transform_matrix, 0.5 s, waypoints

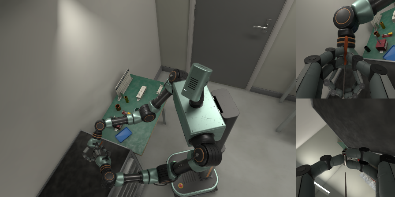R 730 17 313, 48 73 -48, -71 0 -71, 2, tips 0 -11 130, 12 8 131, -12 9 131. L 629 -12 416, 23 -95 -23, -70 0 -71, 0, tips 0 9 145, 12 -9 146, -12 -9 147. Base. Camera 292 513 1533, -1 -58 -81, -98 18 -12
right matrix: 0.517 -0.707 0.481 0.730 -0.682 -0.001 0.732 0.017 -0.517 -0.707 -0.483 0.313; gripper: 0.002; thumb: 0.000 -0.011 0.130; index: 0.012 0.008 0.131; middle: -0.012 0.009 0.131
left matrix: -0.671 -0.704 0.232 0.629 -0.326 -0.001 -0.945 -0.012 0.666 -0.710 -0.229 0.416; gripper: 0.000; thumb: 0.000 0.009 0.145; index: 0.012 -0.009 0.146; middle: -0.012 -0.009 0.147
base: 0.000 0.000 0.000

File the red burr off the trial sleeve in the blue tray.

right matrix: 0.518 -0.707 0.482 0.730 -0.681 -0.001 0.732 0.016 -0.517 -0.707 -0.482 0.313; gripper: 0.000; thumb: 0.000 -0.004 0.126; index: 0.012 0.001 0.127; middle: -0.012 0.004 0.129
left matrix: -0.676 -0.697 0.239 0.633 -0.337 0.004 -0.942 -0.032 0.656 -0.717 -0.238 0.412; thumb: 0.000 -0.006 0.138; index: 0.012 0.002 0.142; middle: -0.012 0.002 0.142
